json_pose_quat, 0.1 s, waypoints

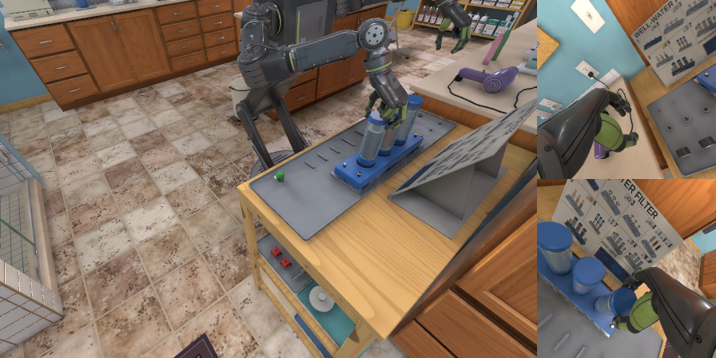R 571 -196 989, -17 -1 -99, 97 18 -17, 51, tips 16 11 124, 24 77 125, 7 76 125, -10 43 56, -22 42 51. L 496 321 1048, 4 0 -100, -100 0 -4, 41, tips 15 -19 124, 23 -74 126, 6 -75 126, -10 -40 66, -22 -39 60. Base. Camera 863 -825 1379, -57 43 -70, 63 77 -3
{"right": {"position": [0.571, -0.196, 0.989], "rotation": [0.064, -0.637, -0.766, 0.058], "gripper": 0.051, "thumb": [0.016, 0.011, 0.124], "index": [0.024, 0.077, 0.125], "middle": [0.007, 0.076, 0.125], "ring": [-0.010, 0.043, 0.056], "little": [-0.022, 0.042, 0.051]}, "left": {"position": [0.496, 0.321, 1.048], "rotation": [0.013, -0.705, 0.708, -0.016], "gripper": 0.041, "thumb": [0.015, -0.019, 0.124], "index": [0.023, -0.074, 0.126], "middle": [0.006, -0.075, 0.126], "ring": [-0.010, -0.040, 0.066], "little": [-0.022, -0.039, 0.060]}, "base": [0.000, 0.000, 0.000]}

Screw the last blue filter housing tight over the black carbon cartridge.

{"right": {"position": [0.570, -0.197, 0.987], "rotation": [0.078, -0.825, -0.558, 0.038], "gripper": 0.037, "thumb": [0.016, 0.032, 0.122], "index": [0.023, 0.066, 0.123], "middle": [0.006, 0.065, 0.122], "ring": [-0.010, 0.043, 0.055], "little": [-0.021, 0.042, 0.051]}, "left": {"rotation": [0.014, -0.705, 0.709, -0.016], "index": [0.024, -0.075, 0.126], "little": [-0.021, -0.039, 0.059]}, "base": [0.000, 0.001, 0.000]}
